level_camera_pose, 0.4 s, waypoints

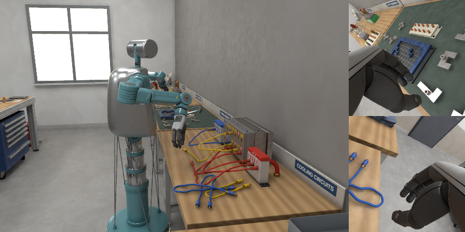R 26 425 1229, 6 100 -3, -41 0 -91, 28, tips 15 25 124, 21 68 126, 4 68 125. L -76 384 2308, 0 100 0, -21 0 -98, 28, tips 15 -25 124, 21 -68 125, 4 -69 125. Base. Camera 622, 0 23 97, 100 1 0
R507606557506600497459500409028t500500500i500500500m500500500 L481596827500600500479500402028t500500500i500500500m500500500 B500500500

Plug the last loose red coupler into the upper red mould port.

R510606566507600500497500400028 Lt500501500m500499500
